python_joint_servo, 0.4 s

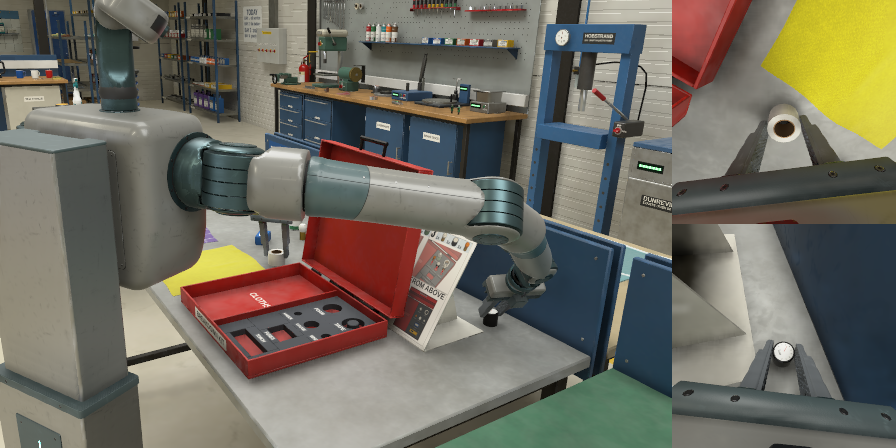R joints 82 66 -118 67 -26 34 -80, 684 -549 857, 50 43 -75, 65 -76 0, 35. L joints 87 21 -112 76 -99 63 -103, 738 138 858, 19 6 -98, -28 96 0, 53. Torso joints 763. Base. Camera -688 -849 1513, 84 46 -31, 49 -87 2
right.servo_j([1.439, 1.152, -2.067, 1.176, -0.462, 0.597, -1.396])
right.gripper.move(0.035)
left.servo_j([1.523, 0.359, -1.963, 1.328, -1.733, 1.104, -1.802])
left.gripper.move(0.053)
torso.move(0.763)
base.move(0.000, 0.000, 0.000)

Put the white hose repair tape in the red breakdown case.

right.servo_j([1.497, 1.187, -2.093, 1.216, -0.501, 0.611, -1.356])
right.gripper.move(0.031)
left.servo_j([1.584, 0.372, -1.963, 1.370, -1.693, 1.138, -1.799])
left.gripper.move(0.049)
